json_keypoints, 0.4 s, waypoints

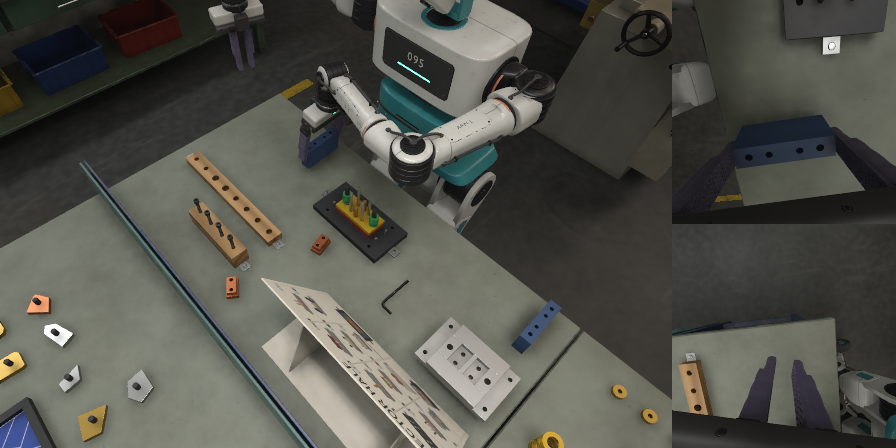R 332 -441 193, 1 0 -100, -97 26 -1, 22. L 300 -167 62, 1 -20 -98, 100 7 0, 120. Base. Camera 893 542 983, -39 -42 -82, -74 67 1
{"right": {"points": [330.9, -441.8, 313.0, 352.0, -446.8, 193.1, 311.4, -435.9, 192.9]}, "left": {"points": [297.8, -143.7, 180.0, 369.3, -162.7, 62.4, 229.8, -172.2, 62.3]}, "base": [0.0, 0.0, 0.000]}

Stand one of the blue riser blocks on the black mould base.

{"right": {"points": [330.0, -441.3, 313.8, 351.1, -446.3, 193.9, 310.5, -435.5, 193.7]}, "left": {"points": [301.4, -135.2, 289.4, 367.9, -155.5, 171.9, 238.2, -164.2, 172.0]}}
